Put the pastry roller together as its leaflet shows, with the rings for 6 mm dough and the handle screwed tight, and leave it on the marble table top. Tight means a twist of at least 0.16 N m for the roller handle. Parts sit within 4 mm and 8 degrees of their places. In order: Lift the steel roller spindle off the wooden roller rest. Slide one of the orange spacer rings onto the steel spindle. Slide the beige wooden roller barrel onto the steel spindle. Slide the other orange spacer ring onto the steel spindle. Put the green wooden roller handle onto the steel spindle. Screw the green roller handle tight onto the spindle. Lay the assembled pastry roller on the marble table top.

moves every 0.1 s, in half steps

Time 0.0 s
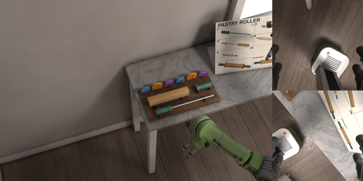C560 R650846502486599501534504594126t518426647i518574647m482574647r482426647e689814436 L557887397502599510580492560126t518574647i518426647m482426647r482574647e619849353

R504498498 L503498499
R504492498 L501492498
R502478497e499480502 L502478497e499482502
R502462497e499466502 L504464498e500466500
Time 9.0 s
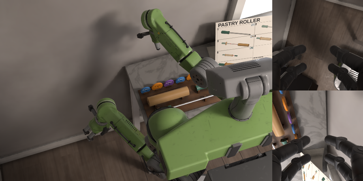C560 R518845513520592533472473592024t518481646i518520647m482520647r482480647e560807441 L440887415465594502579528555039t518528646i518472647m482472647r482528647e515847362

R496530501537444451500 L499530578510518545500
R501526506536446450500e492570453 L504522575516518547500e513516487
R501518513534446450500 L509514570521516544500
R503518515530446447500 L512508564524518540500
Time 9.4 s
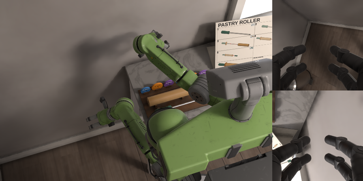C560 R517850516530570565427473563024t518481646i518520647m482520647r482480647e558820430 L440891431439577517573547550039t518528646i518472647m482472647r482528647e519852357

R501512515529446445500 L514500556526518539500
R501512515529448445500 L518494549527518537500
R503510515527450444500 L520490541525520534500
R503512513525450442500 L523486536524522532500
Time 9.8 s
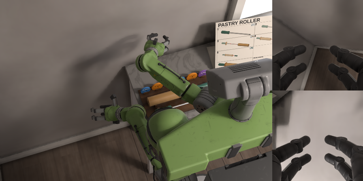C560 R517852520524543587404501526024t518481646i518520647m482520647r482480647e564832423 L442890443425554538566556550039t518528646i518472647m482472647r482528647e522855350

R506514511525450442500 L526482530522524531500
R506514511526452440500 L531480527522526531500
R506516510524454440500 L534478522518528529500
R507520506524454438500 L536478520515528526500
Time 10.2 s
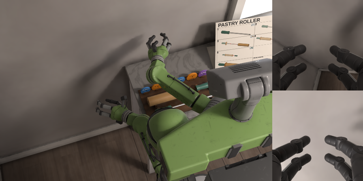C560 R517855523505520598410544495024t518481646i518520647m482520647r482480647e574843416 L449885449426531559563563546039t518528646i518472647m482472647r482528647e524856342

R508522502524456438500 L539478517513530525500
R509524498524456438500 L546480516509532524500
R510526494524456436500 L550484515505532524500
R510528490526458436500 L552486516502534521500
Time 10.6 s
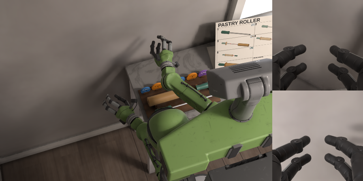C560 R517860523478506597447583483024t518481646i518520647m482520647r482480647e587850411 L459880454438515577560572535039t518528646i518472647m482472647r482528647e527856336

R510530484530458439500 L556492516498534520500
R509532479529458441500 L560498515494534519500
R508532475531458441500 L562504516488536516500
R504528472533456442500 L562510516485536513500
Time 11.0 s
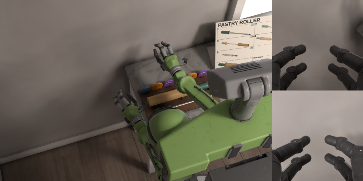C560 R517867518450502587494600495024t518481646i518520647m482520647r482480647e597854406 L473881458458514590557581514039t518528646i518472647m482472647r482528647e528854333

R503532468532458446500 L562514514483534511500
R503530468534458450500 L563520512480532508500
R503526468535460452500 L557524509478530507500
R501524469534460456500 L554524508476528505500
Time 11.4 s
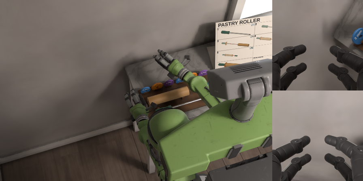C560 R516874510427506568530593523024t518481646i518520647m482520647r482480647e603861403 L487886461478527594552585488039t518528646i518472647m482472647r482528647e527841335

R500522471533462462500 L552524507475524503500
R501518476529466470500 L544522504477520503500
R501518478526468473500 L535522498477516503500
R501520478527466471500 L538522496475514501500
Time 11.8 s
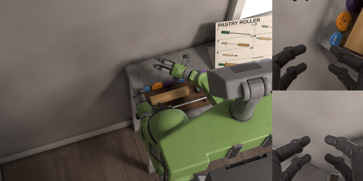C560 R516879504414513549541575552024t518481646i518520647m482520647r482480647e604862404 L497892461491543590547582466039t518528646i518472647m482472647r482528647e525836337

R503526476534458465500 L546524496469516501500
R506532475540452460500 L553526493463516502500
R511532476542446460500 L554524487460512504500
R516532481540444460500 L553516483460510505500
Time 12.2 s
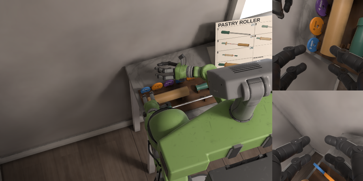C560 R517887498407529522533543584024t518481646i518520647m482520647r482480647e603860411 L508898459498566575540570440039t518528646i518472647m482472647r482528647e521835338

R523530489540442460500 L556506480461508508500
R530524494538440459500 L559496476463504510500
R539518500535440461500 L561486473464502513500
R546512506531440460500 L562480471468502513500
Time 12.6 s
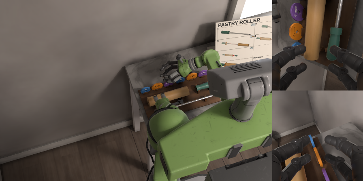C560 R524893496416554493499511599024t518481646i518520647m482520647r482480647e600855425 L521897453492583555532555422039t518528646i518472647m482472647r482528647e515833342

R546508512529442461500 L560480470472502514500
R536512512523450468500 L548492476479502514500
R513530505513470480500 L526522492488502508500
R493544496 L507546506
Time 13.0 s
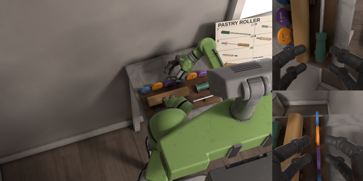C560 R530900497432570479470500595024t518481646i518520647m482520647r482480647e597847437 L528899450485588545526547416039t518528646i518472647m482472647r482528647e513832349

R485546493501498496500 L500550508
R487534495 L501538506
R493518496 L500520500
L500504498
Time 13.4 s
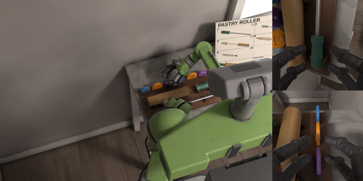C560 R528906497433571478470500595024t518481646i518520647m482520647r482480647e595846438 L528906451486588545527547416039t518528646i518472647m482472647r482528647e514835351

hold
hold
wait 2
R498498498
R498498500 L501498496
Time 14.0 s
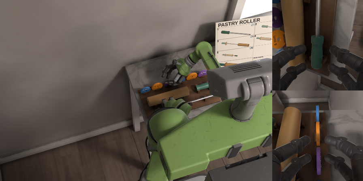C560 R528906497433571479470500595024t518481646i518520647m482520647r482480647e595846438 L528906451486588545527547416039t518528646i518472647m482472647r482528647e514835351

hold
hold
R495502495 L497506503
R487510493e498496502 L496516507e504516509
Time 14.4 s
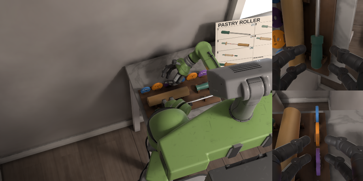C560 R527906497433571479470500595024t518481646i518520647m482520647r482480647e594846438 L528907451486588545527547416039t518528646i518472647m482472647r482528647e514835351

R479518491e495494503 L493528513e505526513
R474524490e493494503 L492534517e506524518
R470526489 L490538518
R470524489 L490536518
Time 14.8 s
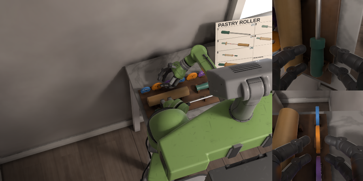C560 R522911495432571479470500595024t518481646i518520647m482520647r482480647e591845439 L526914455486588545527547416039t518528646i518472647m482472647r482528647e515840355

R479520491 L493528513
R485512493 L496518507500500502500
R493504494 L500508502
hold
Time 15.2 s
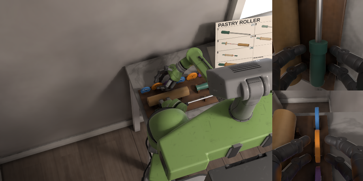C560 R518915494433571479470500595024t518481646i518520647m482520647r482480647e589844441 L525919458485588544526547416039t518528646i518472647m482472647r482528647e516842358

L500500498
hold
Rt500502500i500497500m500497500r500503500 Lt500497500i500503500m500503500r500497500
Rt500504500i500495500m500495500r500505500 Lt500495500i500506500m500506500r500495500
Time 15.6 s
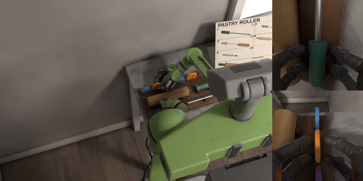C560 R518915494433571479470500595023t518481646i518520647m482520647r482480647e589844440 L525919458485588544526547416038t518527646i518473647m482473647r482527647e516842358

Rt500504500i500495500m500495500r500505500 Lr500494500
Rt500504500i500495500m500495500r500505500 Lt500495500i500506500m500506500r500494500
Rt500504500i500495500m500495500r500505500 L500498498t500495500i500506500m500506500r500494500
Rt500504500i500495500m500495500r500505500 Lt500495500i500502500m500502500r500494500
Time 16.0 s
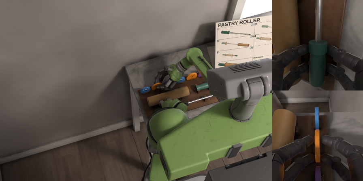C560 R518915494433571479470500595011t518486646i518513647m482513647r482487647e589844440 L525919458485588544526547416027t518521647i518479647m482479647r482522647e516842358

Rt500504500i500495500m500495500r500505500 Lt500494497i500510496m500510496r500490496
Rt500504500i500495500m500495500r500505500 Lt500482492i500528487m500528487r500473487
Rt500501500i500498499m500498499r500502499 Lt500472485i500542475m500542475r500459475
R501500496t500511495i500482491m500482491r500518491 Lt500470484i500544473m500544473r500457473
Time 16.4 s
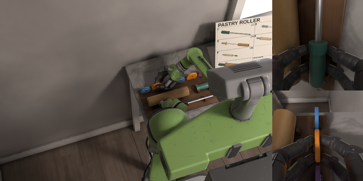C560 R518915494433571479470500595005t518489647i518510647m482511647r482489647e589844440 L525919458485588544526547416023t518519646i518481646m482481646r482519646e516842358

Rt500522487i500467479m500467479r500533479 Li500542474m500543474
Rt500530481i500459469m500458469r500542469 Lr500458474
Rt500529481i500460470 L501496496
R502492498t500528482m500460470 L501490496
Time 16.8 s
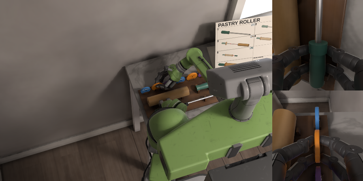C560 R518915494433571479470500595001t518491645i518508646m482509646r482491646e589844440 L524919458485588544526547416022t518519646i518481646m482481646r482519646e516842358

R502484498r500540470 L501484496
R504474499 L501474496
R507466497 L500466498
R508456500 L500460500
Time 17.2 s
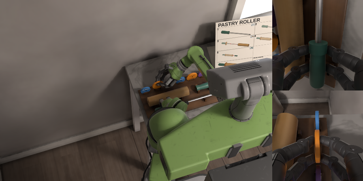C560 R519910494433571479470500595001t518491645i518508646m482509646r482492646e590845438 L525914458485588544526547416022t518519646i518481646m482481646r482519646e516840357

R508450500502500500500 L496456501502500498500
R512444501508500502500 L486460509503500495500
R519438498511502505500 L476468515502498492500
R523430497517502506500 L464474525505498489500
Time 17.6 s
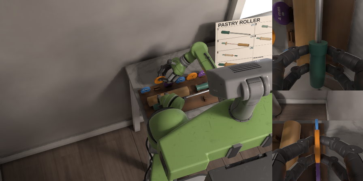C560 R522898494431571484471494596001t518491645i518508646m482509646r482492646e594849433 L521906460488588545528547416022t518519646i518481646m482481646r482519646e516838356

R527424498523502507500 L454480533505496485500
R529420498527502508500 L447480535508496483500
R531418497529502506500 L447482535508496483500
R531418497529502506500 L450486534506496481500
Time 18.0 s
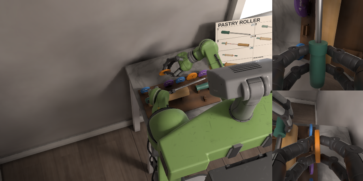C560 R528881495428569500474474593001t518491645i518508646m482509646r482492646e599853424 L511902468498587549536547419022t518519646i518481646m482481646r482519646e517838360

R531418499529502508500 L454486533509494477500
R531418499529502508500 L461490528510494475500
R531418497529502508500 L469494528510494472500
R531418499529504508500 L474494527513494470500
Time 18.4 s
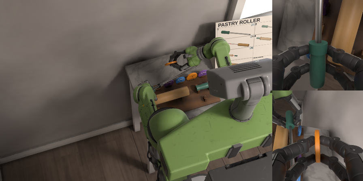C560 R535863495424563516478452585001t518491645i518508646m482509646r482492646e603854417 L502901476512583555548543424022t518519646i518481646m482481646r482519646e515839367

R529418498529504508500 L474496523513492468500
R529420498529502506500 L476496523513492468500
R527422498529502506500 L476498523513492468500
R518428504529504508500 L476498525511492468500
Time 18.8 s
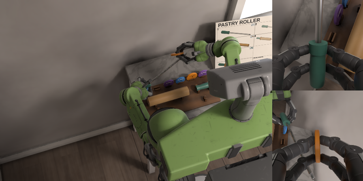C560 R541844495422554532483433572001t518491645i518508646m482509646r482492646e605855414 L497900482528572564562537431022t518519646i518481646m482481646r482519646e511841373

R505438507529504508500 L476498525511492468500
R487446513531502507500 L476498523513494468500
R471456518531504507500 L479498522513494468500
R462464522529504508500 L481496522513492468500
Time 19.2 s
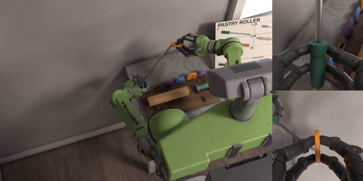C560 R539832499421541545489418556001t518491645i518508646m482509646r482492646e605855413 L493900488541557571574525437022t518519646i518481646m482481646r482519646e505843380

R456466523529504508500 L487496522512492466500
R454468523531504509500 L500494518512492466500
R456470523531504509500 L515492516513492468500
R456470521529504508500 L532490511513492468500
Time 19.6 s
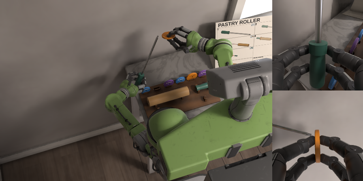C560 R528825505420525554495407536001t518491645i518509646m482509646r482492646e602856414 L492898493549539578582510444022t518519646i518481646m482481646r482519646e501845384

R457472519527504508500 L543488508513494468500
R458480513523504505500 L544488506511494470500
R457488507518502504500 L538488504510494474500
R458494497511502505500 L528492502509496479500
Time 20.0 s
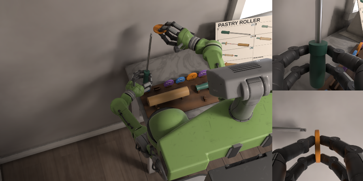C560 R519820509420512559500402520001t518491645i518509646m482509646r482492646e598856415 L501896495552521583585496448022t518519645i518481646m482481646r482519646e503848383

R461502489 L520496502505498487500
R466504486502500500500 L510496500503498495500
R472504488
R480504489
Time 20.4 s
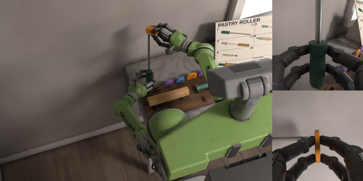C560 R511821507421510560500402518001t518491645i518509646m482509646r482492646e595856415 L504895496551516584586492449022t518519645i518481646m482481646r482519646e504849383

R488502491 L500496498
hold
hold
hold
hold
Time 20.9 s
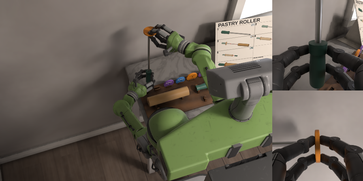C560 R509821507420510560501402518001t518491645i518509646m482509646r482492646e595856414 L504895496552516584586492449022t518519645i518481646m482481646r482519646e504849383

L502496498
R503498497 L504496499i500542475m500542475
hold
R503498497
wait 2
R500500498
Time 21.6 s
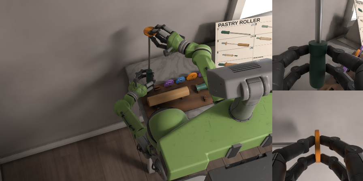C560 R509821506420510560501402518001t518491645i518509646m482509646r482492646e595856414 L504895496552516584586492449022t518519645i518481646m482481646r482519646e504849383

R500504498502500502500
R498506498
R497508497
R498510498
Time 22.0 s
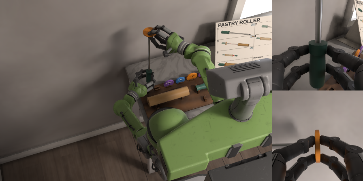C560 R508823506420509560501402517001t518491645i518509646m482509646r482492646e595856413 L504895496552516584586492449022t518519645i518481646m482481646r482519646e504849383

R500510498
R501512496
R501514494
R501512494
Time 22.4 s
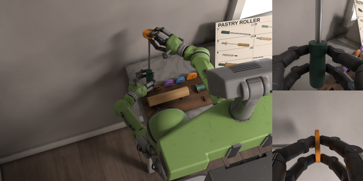C560 R508826506420509560501401517001t518491645i518509646m482509646r482492646e596857412 L504895496552516584586492449022t518519645i518481646m482481646r482519646e504849383

R503508497
hold
hold
hold
R501506496
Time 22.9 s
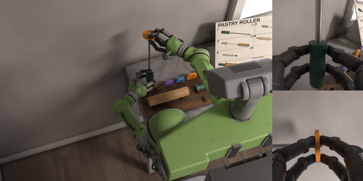C560 R508827506420509560501401517001t518491645i518509646m482509646r482492646e596857412 L504895496552516584586492449022t518519645i518481646m482481646r482519646e504849383

R502518492502500502500
R502534490
R503548488
R501568486
